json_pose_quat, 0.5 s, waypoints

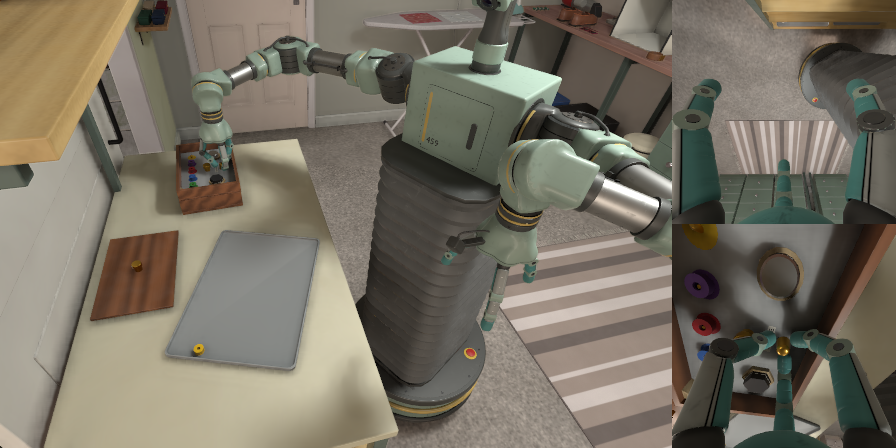R 383 -603 76, 0 0 -100, -74 67 0, 22, tips 0 -19 146, 15 8 146, -18 11 147. L 364 268 240, 0 0 -100, 0 -100 0, 142, tips 0 82 147, 71 -41 147, -71 -41 147. Base. Camera 871 397 764, -53 -53 -66, -72 69 3
{"right": {"position": [0.383, -0.603, 0.076], "rotation": [0.001, 0.404, -0.915, -0.001], "gripper": 0.022, "thumb": [0.000, -0.019, 0.146], "index": [0.015, 0.008, 0.146], "middle": [-0.018, 0.011, 0.147]}, "left": {"position": [0.364, 0.268, 0.240], "rotation": [0.000, -1.000, 0.000, 0.001], "gripper": 0.142, "thumb": [0.000, 0.082, 0.147], "index": [0.071, -0.041, 0.147], "middle": [-0.071, -0.041, 0.147]}, "base": [0.000, 0.000, 0.000]}

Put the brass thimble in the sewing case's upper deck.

{"right": {"position": [0.383, -0.603, 0.112], "gripper": 0.026, "index": [0.019, 0.011, 0.147], "middle": [-0.018, 0.011, 0.146]}, "left": {"position": [0.363, 0.268, 0.240]}}
